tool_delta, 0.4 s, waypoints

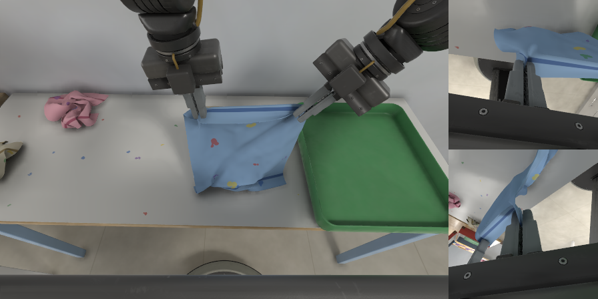R 146 293 288, -54 84 1, 63 41 -66, 2. L -47 290 293, 14 99 -1, 99 -14 -2, 3. Base. Head 0 55. Camera 566, 0 82 57, 100 0 0

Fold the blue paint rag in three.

R542489529495505500501 L540495534500500500501 B500500500 E500500
